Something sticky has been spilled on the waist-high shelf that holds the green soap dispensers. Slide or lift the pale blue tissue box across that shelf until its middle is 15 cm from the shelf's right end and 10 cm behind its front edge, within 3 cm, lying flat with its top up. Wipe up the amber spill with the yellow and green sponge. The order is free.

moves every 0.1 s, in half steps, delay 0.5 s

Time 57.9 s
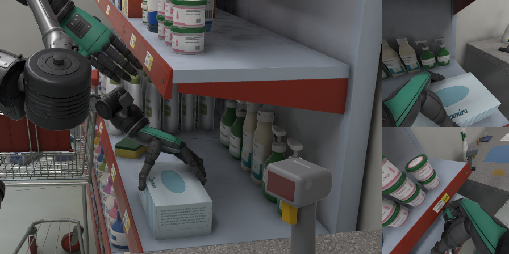C518 R465559532540558571565536433096t515488623i521606624m504606625r487607622l472604602e454554444 L495625519519584448403507476096t517522618i521390623m504391624r487389619l471380590e393599588

L423454520509484488500m500499499r500496497l500498498e451512521
L432464518506486491500e455510516
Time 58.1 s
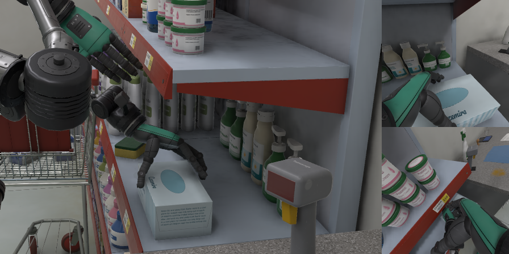C518 R465559532540558571565536433096t515488623i521606624m504606625r487607622l472604602e454554444 L494622519524584451404513474096t517526616i521384620m504386621r487384616l471379588e391600587

L447474514506490493500l500500499
L471488507l501502502
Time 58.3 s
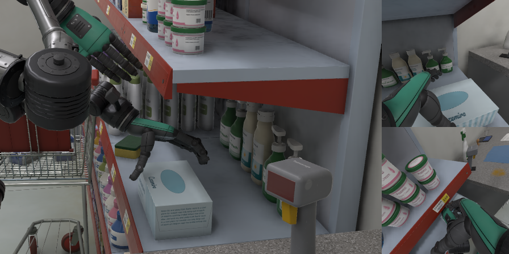C518 R465559532540558571565536433096t515488623i521606624m504606625r487607622l472604602e454554444 L493617520533583456407521471096t516535608i521375611m504375613r487378612l470377586e389601587

L491496504502498500500
hold
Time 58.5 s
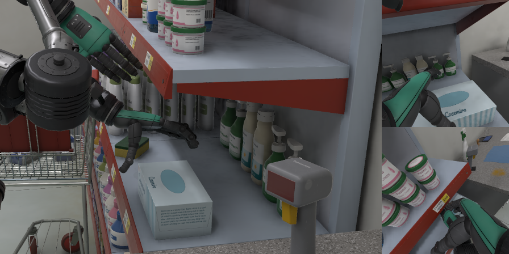C518 R465559532540558571565536433096t515488623i521606624m504606625r487607622l472604602e454554444 L486612521540583461410528467096t516534608i521373610m504373611r487374608l470376585e384603589

L500500500l500500501
hold
